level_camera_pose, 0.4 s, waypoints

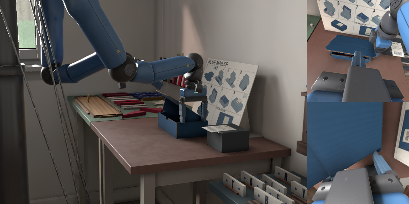R 159 349 1554, 1 100 -4, 95 0 32, 80. L 23 223 1609, 77 58 25, 31 0 -95, 0. Base. Camera 427, 0 18 98, 100 0 0
R540587639501600496595500532080 L506556652577558525531500405000 B500500500

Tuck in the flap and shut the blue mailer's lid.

R540591638502600495595500531080 L507557653577559525531500405000
